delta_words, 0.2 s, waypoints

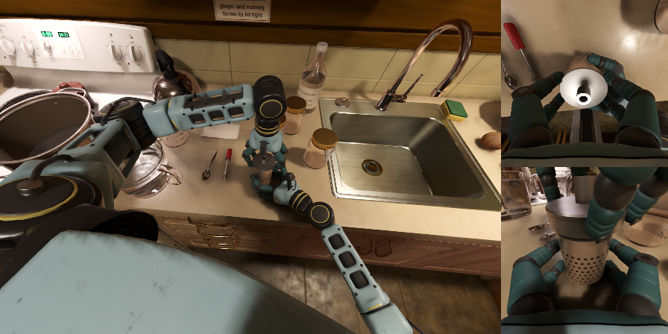R 40 550 335, -66 21 72, 73 0 68, 57, tips 19 -36 131, 19 37 131, -19 38 131, -19 -37 131. L 41 479 340, 1 100 0, 97 -1 -23, 52, tips 19 33 130, 19 -35 131, -19 -37 131, -19 35 131. Base. Head 27 56. Camera 577, 0 83 55, 100 0 0

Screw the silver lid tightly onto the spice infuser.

R right 0 close 18t500530491i500456484m500455484r500544484 L right 0 close 15t499470491i502547480m502548480r502453479 B500500500
